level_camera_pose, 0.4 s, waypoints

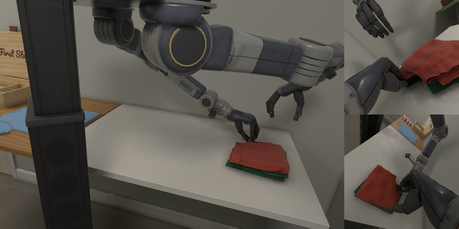R 411 277 751, 5 100 -3, -92 6 39, 60, tips 15 10 124, 21 84 125, 4 84 126, -13 85 122, -28 87 109. L 352 421 838, 44 88 -18, -81 47 34, 2, tips 15 -34 126, 21 -52 126, 4 -50 126, -12 -46 122, -27 -49 109. Base. Camera 462, 3 37 93, 100 -7 0
R603569438505600497408506539060t500500500i500500500m500500500r500500500l500500500 L588605460544588482419547534002t500500500i500500500m500500500r500500500l500500500 B500500500

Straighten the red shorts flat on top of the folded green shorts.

R603569438505600497408506539059t500500499 L589605461544588482419547534000t501481494i499508497m501505498r500499500l500499500
